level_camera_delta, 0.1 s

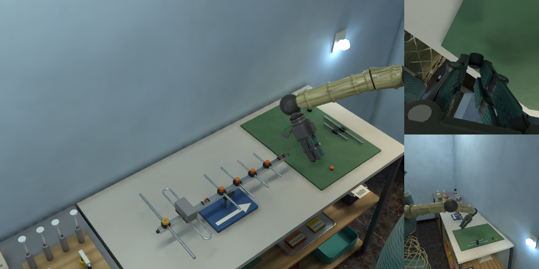R 458 1351 1387, 46 73 -51, 54 22 81, 21. Base. Camera 2231, 0 67 75, 100 0 0

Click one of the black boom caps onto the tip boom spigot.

R492499501493493523480
